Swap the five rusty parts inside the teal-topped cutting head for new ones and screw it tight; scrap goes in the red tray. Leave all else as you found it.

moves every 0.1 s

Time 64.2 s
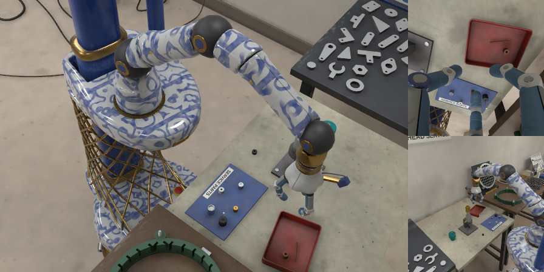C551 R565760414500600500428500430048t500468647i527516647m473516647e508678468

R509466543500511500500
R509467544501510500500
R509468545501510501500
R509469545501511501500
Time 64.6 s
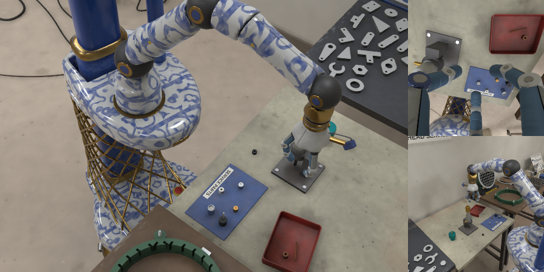C551 R569745433501600499418500443048t500468647i528516647m472516647e504668481

R509471546501511501500
R509475546501510501500
R508481542500510501500
R507488537500511500500
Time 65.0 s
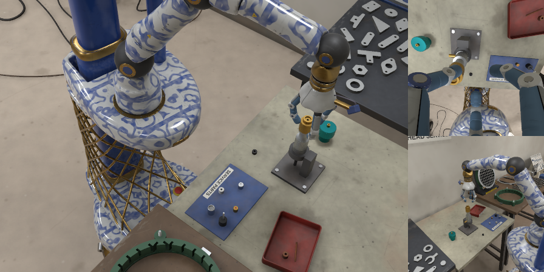C551 R572734453500600499410500457048t500468647i528516647m472516647e501663491

R506499529501511500500
R504510520501510500500
R502522511500507500500
R500528504500504500500
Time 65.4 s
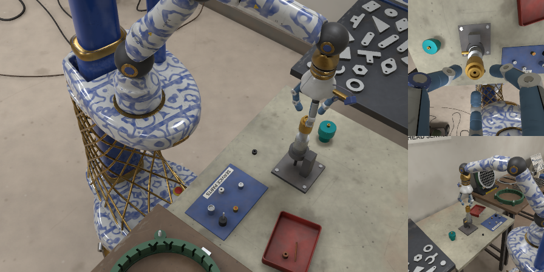C551 R574738462500600500404500471048t500468647i528516647m472516647e501662496

R500525501
R500518499
R500509500500500500500
R500503500
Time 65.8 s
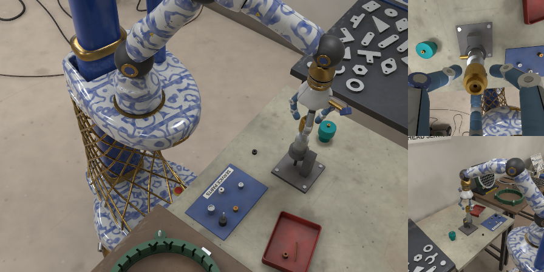C551 R574747463500600500404500472048t500468647i528516647m472516647e503664495

hold
hold
Rt500503500i496498500m504498500
Rt500505500i494497500m505497500
Rt500505500m505497500
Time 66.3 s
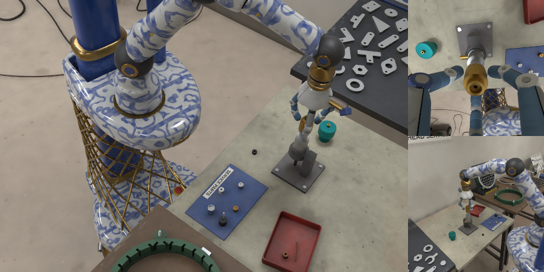C551 R574747463500600500404500472040t500471647i524514647m476514647e503664495

Rt500505500i494497500m506497500
Rt500505500i494497500m506497500
Rt500505500i494497500m506497500
Rt500501500i498499499m502498499
Rt500510496i486492493m514492493
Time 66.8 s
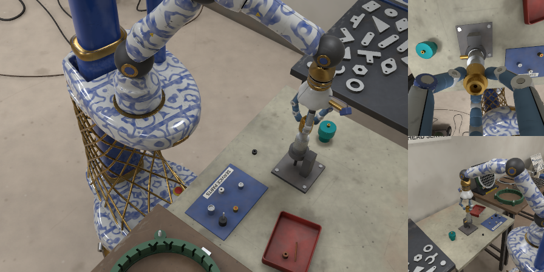C551 R574747463500600500404500472032t500475647i520512648m479512648e503664495

Rt500519490i475485484m526485484
Rt500526486i468481477m533481477
R500499500500499500500
R500499500500492500500m532482478
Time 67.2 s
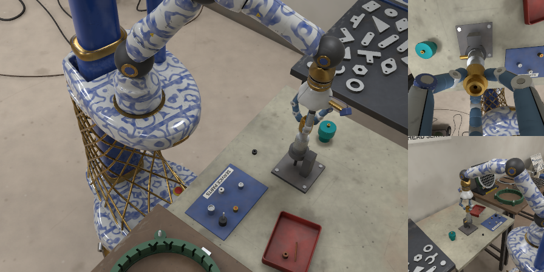C551 R574747462500600500405500470029t500477646i518512646m480511647e503664495

R500499500500485500500i470481479
R499499500500481500500m533484478
R499499501500479500500
R499499501500476499500i474477479m536488478
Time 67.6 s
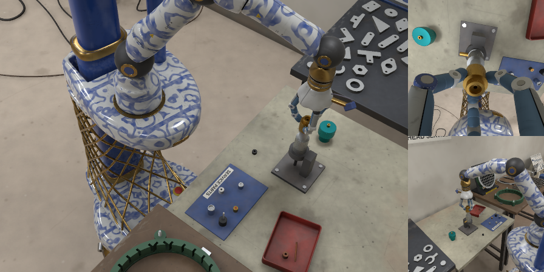C551 R574747462500600500417500444029t500477646i515516646m478506646e503664494

R499499500501472499500
R500498500501465500500i477472479m537491478
R500498500500458500500i478470479m537494479
R499498500500451499500i479468479m538496479
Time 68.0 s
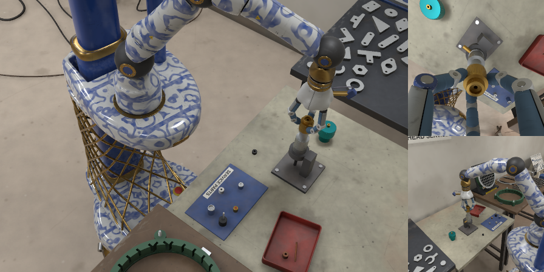C551 R575747463500600500460500409029t500478646i514517646m478504646e502663492

R499498500500446499500i479467479m538497479
R500498500500445500500t499522489i480470481m535498481
R502499500500445500500t499523488i475471479m531493482
R502499501501444499500t500525487i471473477m526487483
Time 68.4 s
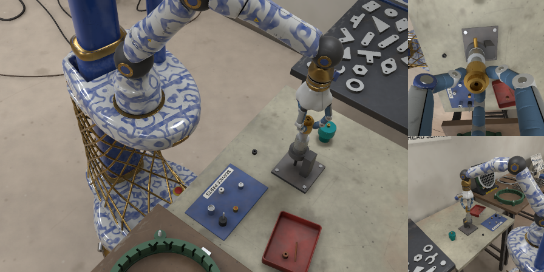C551 R574747462500600499540499408028t500477646i523511647m489514644e500663488

R502499502501444499500i469475477m522485485
R502499503501444500500m521484485
R502498504501445500500
R501499504500445500500
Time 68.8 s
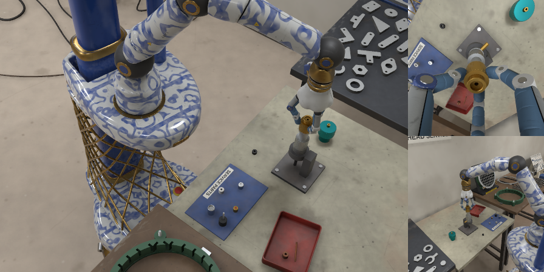C551 R575747461500600500595500469028t500477646i522512647m488513645e499663484

R500499504500444500500
R499498504501444500500i469474476m522484485
R498498504501445500500
R498498504500445500500
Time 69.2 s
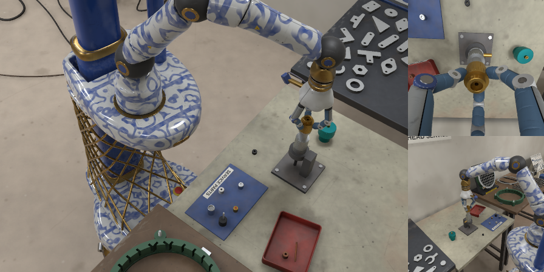C551 R575747462501600500587500550028t500477646i521512647m487513645e498664480

R497498503500445500500m521483485
R497498503500445500500
R496498502500444500500
R496498501500444500500
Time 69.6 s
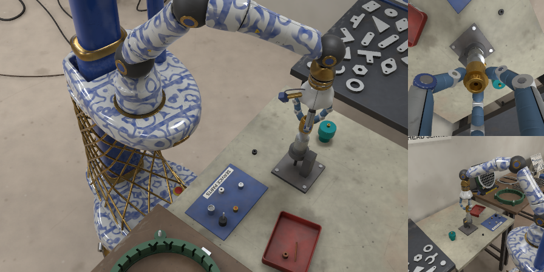C551 R575747463501600500520500598028t500476646i521512647m486512645e496665476

R496498500500445500500
R496498499500445500500m520484486
R497498499500449500500
R497498498500468500500
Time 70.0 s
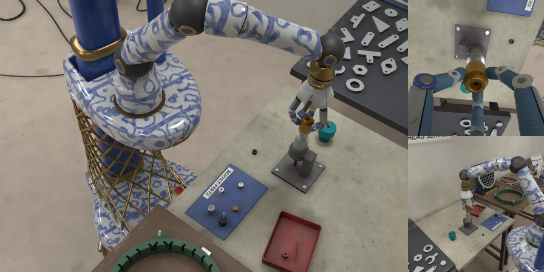C551 R575747463500600500447500585028t500476646i521512647m486512645e495667471

R498498497
hold
Rm519484487
R499500499500500500500
hold
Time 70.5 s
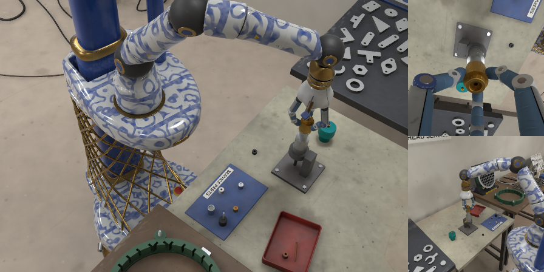C551 R575747463500600500443500582028t500476646i521512647m486511646e495667470

R499499499
Rt501526486i470474476m518484488
R500500500500500500500
hold
Rt501526486m516485488
Rt501527486i470474475m516485489
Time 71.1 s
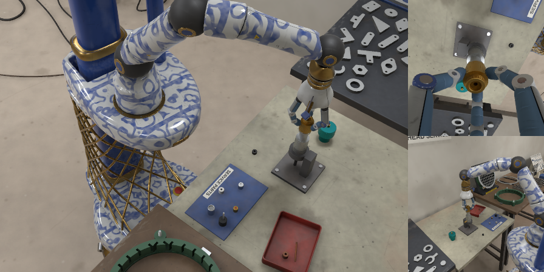C551 R575747463500600500442500582028t500476646i521512647m486511645e495667470

Rt501525487i469476476m516487490
R499499498500501500500t501513495i484488492m508493496
R499498497500502500500t500499500i500500501m501500500
R499498497i501500500m499500500
R499499497t500498500i502500500m499500500
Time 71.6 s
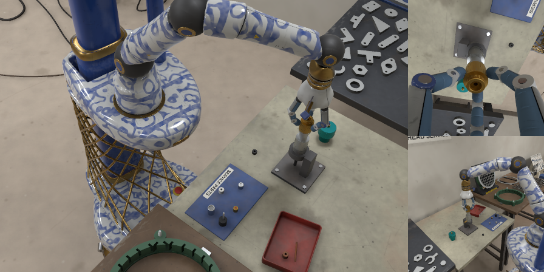C551 R575747463500600500444500583033t500474647i522514648m483513647e495667470

R499499498500502500500t500498500i502500499m499500499
R499500499500504500500t500497500i503500500m499500499
R500500499500518501500t500496500i504502499m493502499
R500500499500538501500t500498500m491502499
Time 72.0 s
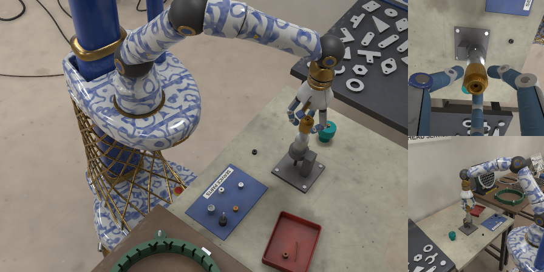C551 R574747462500600500462500593040t500470647i525514647m479515646e495667471

R500500500499550501500m491501499
R500499501499554501500m496500500
R500500500500555500500m500500501
R500500500500555500500
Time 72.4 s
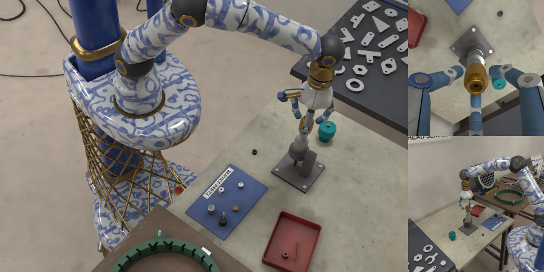C551 R574747462500600500542500591045t500470647i526515647m473515646e496665476

R499500500500555501500
R500500500500554501500
R500500500500554500500i499500500
R500499500500555500500
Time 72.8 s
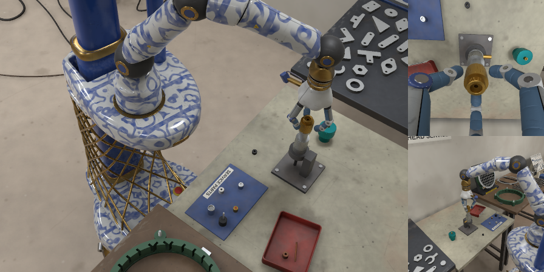C551 R574747462500600500591500541045t500470647i526515647m474515647e497664480

R500499500500555501500
R500500500500555501500
R500501500500554501500
R500500500500554501500
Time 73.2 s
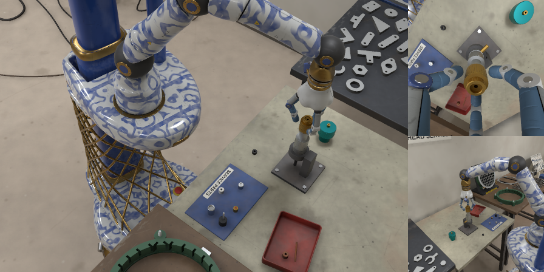C551 R574747463500600500587500451044t500470647i526515647m474515647e499663484

R500500499499555500500
R500500499499555500500
R499499500500554501500
R499500500500554501500
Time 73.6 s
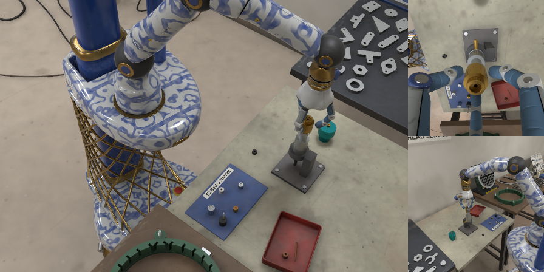C551 R574746462500600500532500405044t500470647i526515647m474515647e500663488

R500500500499555500500
R500500500499555500500
R500500500500554500500
R500500500500554501500
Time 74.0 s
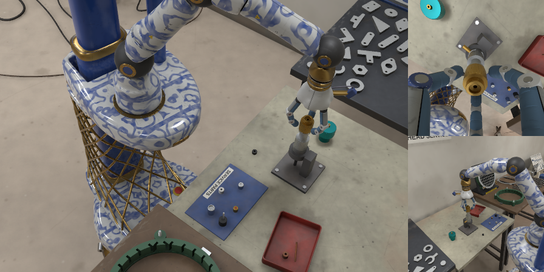C551 R575747462500600500443500418044t500470647i526515647m474515647e502663492

R500499500500555501500
R500500500500555500500
R500500500499540500500
R500500500499518500500
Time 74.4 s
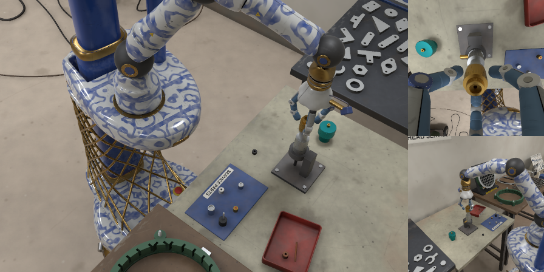C551 R575746463500600500404500471044t500470647i526515647m474515647e503664496

R500500500500504500500
hold
Rt500501500m500499500
Rt500505500i496497500m504497500
hold
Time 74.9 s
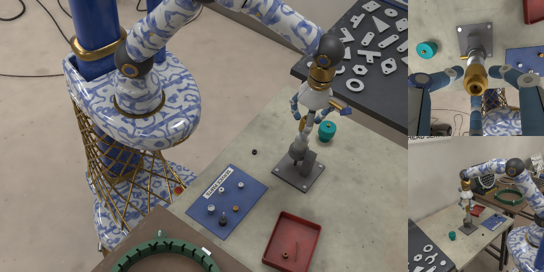C551 R575746463500600500404500472042t500471647i525515647m475515647e503664496

Rt500505500i496497500m505498500
Rt500505500i496497500m505498500
Rt500505500i496498500m505497500
Rt500500499i496498500m500499500
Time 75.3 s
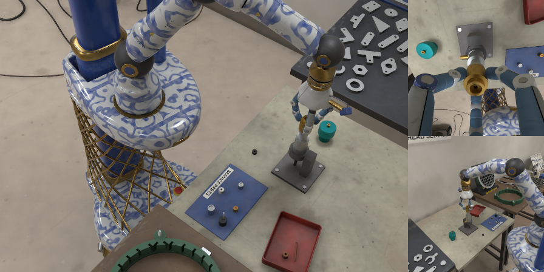C551 R575746463500600500404500472032t500476647i521512647m479512647e503664496

Rt500505498i495497498m506496497
Rt500513495i486492493m516491492
Rt500519492i479488488m523487487
Rt500515494i484491491m518490491
R499499500500485500500t500514494
R499499500500463500500
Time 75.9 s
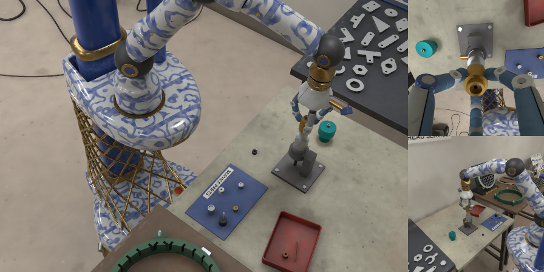C551 R575747463500600500407500463029t500478646i519511646m480512646e503664495

R499499500500449500500i484490492
R499499500500445500500t500516493i482489490m520489489
R499499500500444500500t500518492i480488489m522488488
R499499500501444499500t500520490i477487486m524486486
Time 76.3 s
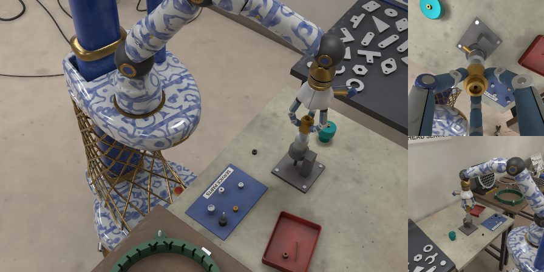C551 R575747463500600499461499408029t500478646i519511646m480512646e502663492

R499499500501445499500
R499499500500445500500
R499499500500445500500
R499498499500445499500
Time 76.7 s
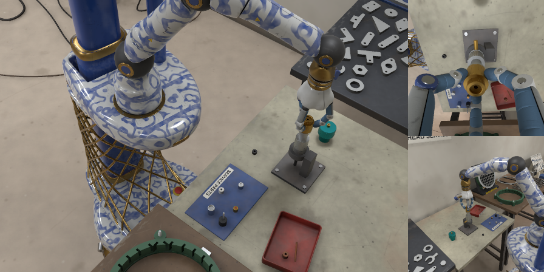C551 R575747463500600500542500409029t500478646i519511646m480512646e500663488

R499498499500445499500
R500498499500445500500
R500498499501445500500
R500498499501444499500
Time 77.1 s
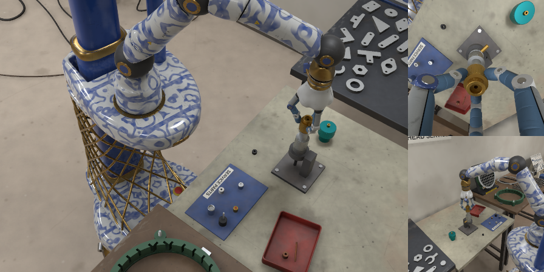C551 R574747463500600500596500471029t500478646i519511646m480512646e499663484

R500498499500444499500
R500498500500445499500
R500498500500445500500
R500498500500445500500
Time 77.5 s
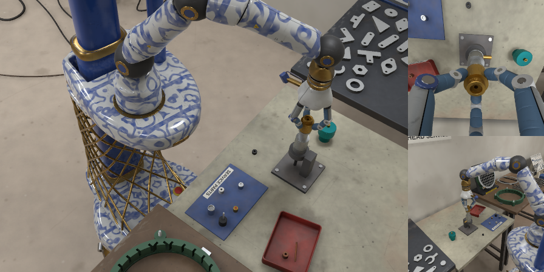C551 R574747463500600500590500543029t500478646i519511646m480512646e497664480

R500498500500445499500
R500498500501445499500
R501498500501445500500
R501498500500445500500
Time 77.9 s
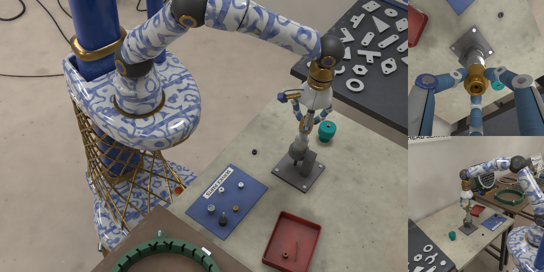C551 R574747462500600500529500596029t500478646i519511646m480512646e496665475

R500498500500444499500
R500498501501445499500
R500498501501459499500
R500498501500481499500
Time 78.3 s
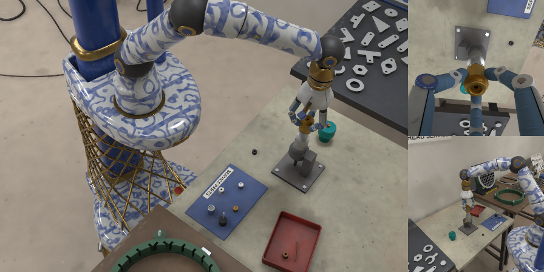C551 R574747462500600500451500587029t500478646i519511646m480512646e495667471

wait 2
R500500500500500500500
hold
Rt500519491i477485486
hold
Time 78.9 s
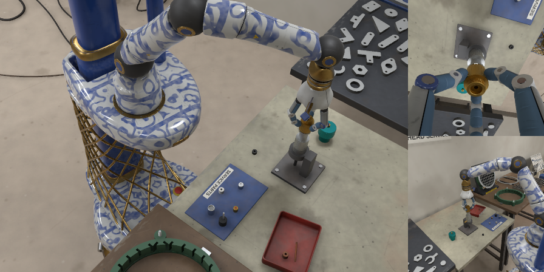C551 R574747462500600500443500582029t500478646i519511646m480512646e495667471

Rt500515493i481488489m519488490
R500498501t500506498i492495497m508495497
R500498501500501500500t500499500i500501500m499500500
R500498501t500499500i501501500m499501500
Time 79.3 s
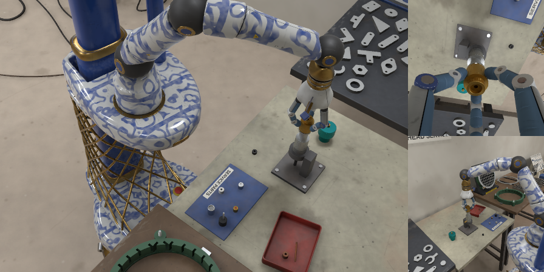C551 R574746462500600500444501583032t500476647i521511647m479512647e495667471

R500498500500501500500t500499500i501501500m498501500
R500499500500503500500t500499499i501501499
R500500500500506501500t500496499i504503499m496502499
R500500500500523501500t500495500i505503500m496502500
